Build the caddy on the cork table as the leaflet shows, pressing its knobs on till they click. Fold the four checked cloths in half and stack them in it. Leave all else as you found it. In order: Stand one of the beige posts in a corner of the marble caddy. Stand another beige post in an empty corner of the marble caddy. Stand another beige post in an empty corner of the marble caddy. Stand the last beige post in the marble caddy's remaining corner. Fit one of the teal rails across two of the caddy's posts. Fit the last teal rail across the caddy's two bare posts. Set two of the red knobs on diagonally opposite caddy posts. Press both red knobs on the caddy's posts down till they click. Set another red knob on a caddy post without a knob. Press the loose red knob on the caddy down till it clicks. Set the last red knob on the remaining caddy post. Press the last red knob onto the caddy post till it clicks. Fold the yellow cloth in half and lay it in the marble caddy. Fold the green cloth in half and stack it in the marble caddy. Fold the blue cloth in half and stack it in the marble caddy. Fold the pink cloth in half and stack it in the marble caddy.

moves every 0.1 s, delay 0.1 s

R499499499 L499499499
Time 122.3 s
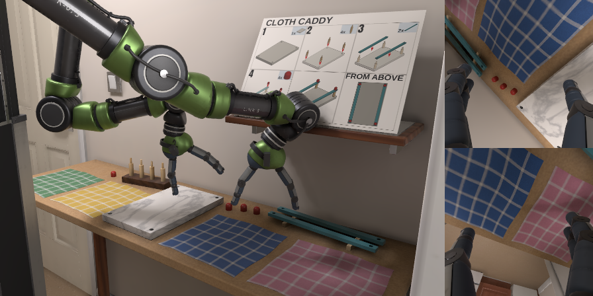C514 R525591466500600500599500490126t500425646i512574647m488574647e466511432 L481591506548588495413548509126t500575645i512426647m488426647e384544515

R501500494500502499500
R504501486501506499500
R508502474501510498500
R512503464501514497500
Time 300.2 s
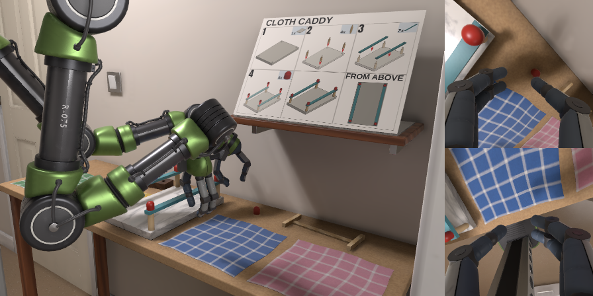C514 R484591458502599513560509421034t500474646i512525647m488525647e423572403 L510602534523597510597477499034t500526645i512475647m488475647e400560497

L522531487501497497500
L521524490500497498500
L521516493500498500500
L521511496500498501500
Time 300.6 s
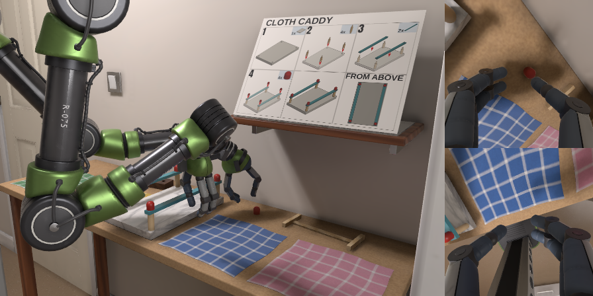C514 R484591458502599513560509421034t500474646i512525647m488525647e423572403 L518612530525596512597474502034t500526645i512475647m488475647e404558495

L520507497
L516505498500499501500
L510503499500499501500
hold
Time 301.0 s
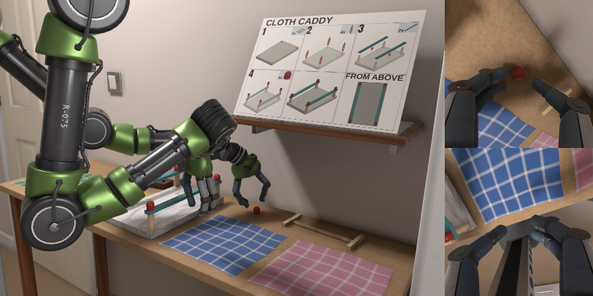C514 R485591458502599513560509421034t500474646i512525647m488525647e423572403 L525615529524596512597476504034t500526645i512475647m488475647e412551496

hold
hold
hold
L500503500500500501500
L501507500500500503500
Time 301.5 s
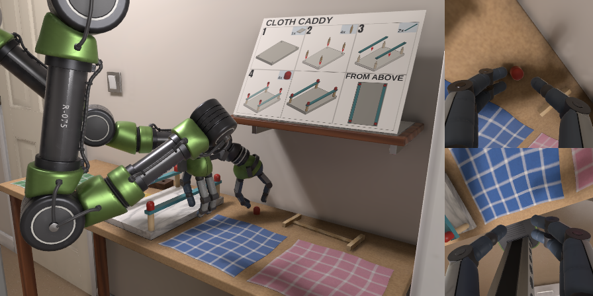C514 R484591458502599513560509421034t500474646i512525647m488525647e423572403 L526616529523596512597476504034t500526645i512475647m488475647e414550496

L502510500500500504500
L502510500500499504500
L502509501500499504500
L501508501
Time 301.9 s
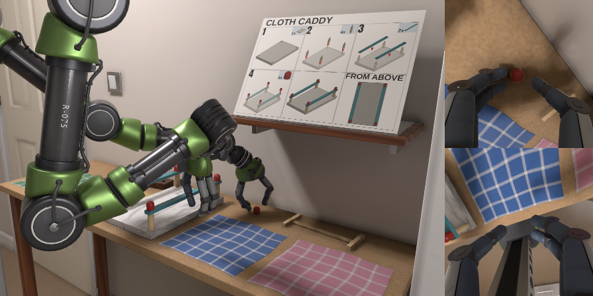C514 R484591458502599513560509421034t500474646i512525647m488525647e423572403 L526619529520597512598480504034t500526645i512475647m488475647e418546497

L500508501499500503500
L500506500499500503500
hold
hold
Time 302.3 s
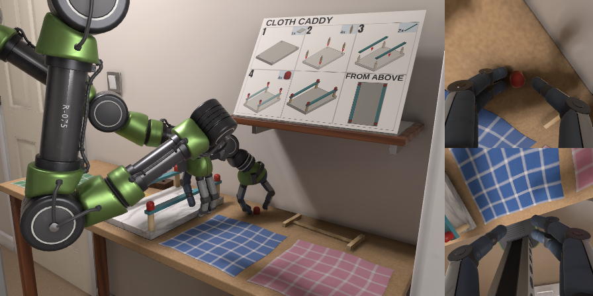C514 R484591458502599513560509421034t500474646i512525647m488525647e423572403 L527622530516598512599484505034t500526645i512475647m488475647e423540499

hold
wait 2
Lt500496500i500505500m500505500
hold
Lt500496500i500505500m500505500
